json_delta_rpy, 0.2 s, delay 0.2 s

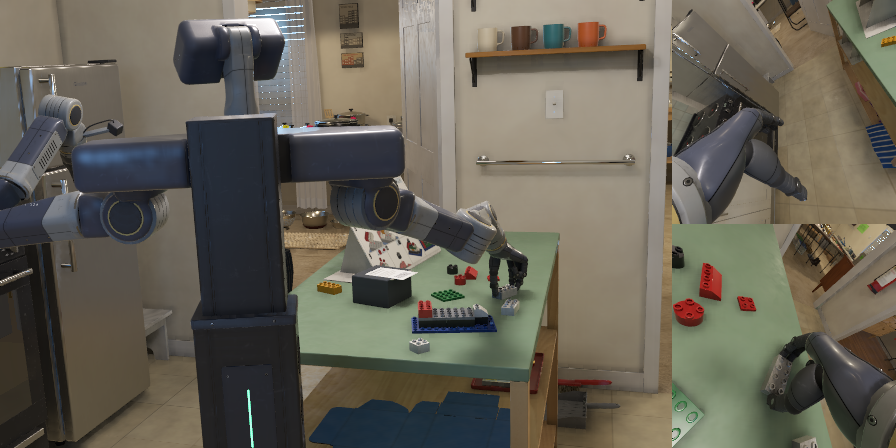R 625 -590 822, 1 0 -100, 63 -78 0, 59, tips 15 10 124, 24 84 125, 6 84 125, -10 40 65, -21 39 59. L 413 377 1136, 0 0 -100, -100 0 0, 96, tips 15 12 123, 21 -106 124, 4 -106 125, -13 -107 122, -28 -104 102. Base. Camera -1358 -135 1426, 98 -1 -20, -2 -100 -5

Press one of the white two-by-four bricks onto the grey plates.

{"right": {"position": {"x": -20.5, "y": 20.5, "z": 20.7}, "rotation": {"roll": 0.0, "pitch": 0.0, "yaw": 5.3}, "grip": 0.44, "thumb": {"thumb_x": 0.2, "thumb_y": 0.8, "thumb_z": -1.1}, "index": {"index_x": 0.3, "index_y": -3.0, "index_z": -1.2}, "middle": {"middle_x": -0.1, "middle_y": -2.2, "middle_z": -0.2}, "ring": {"ring_x": 0.0, "ring_y": 0.5, "ring_z": -1.6}, "little": {"little_x": 0.0, "little_y": 1.2, "little_z": -1.6}}}
